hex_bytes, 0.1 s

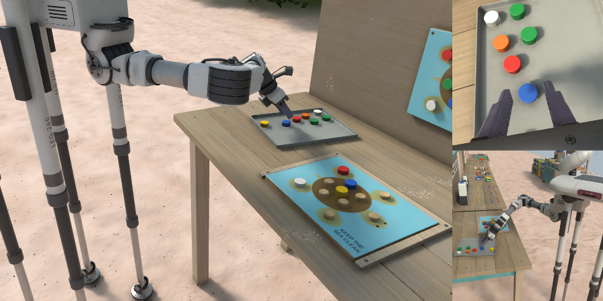R 220 513 1202, 57 79 24, 39 0 -92, 42. Base. Camera 570, 1 49 87, 100 -3 0

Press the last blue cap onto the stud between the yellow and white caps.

8008008008008008009F3800800800
